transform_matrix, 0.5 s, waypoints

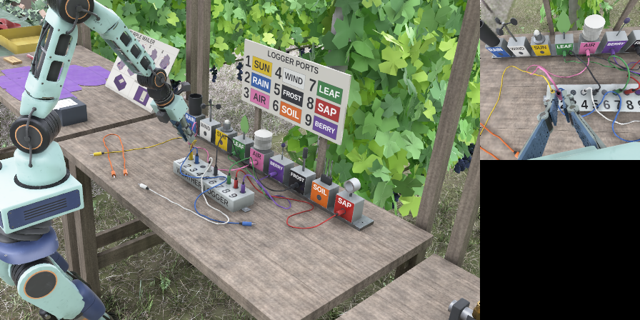R 524 -12 156, 52 7 -85, 23 -97 6, 12. Base. Camera -453 -1362 922, 60 66 -45, 76 -65 5
matrix: 0.820 0.235 0.523 0.524 0.231 -0.970 0.073 -0.012 0.524 0.061 -0.849 0.156; gripper: 0.012
base: 0.000 0.000 0.000

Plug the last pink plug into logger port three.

matrix: 0.712 -0.003 0.702 0.544 -0.002 -1.000 -0.002 -0.048 0.702 0.001 -0.712 0.125; gripper: 0.000
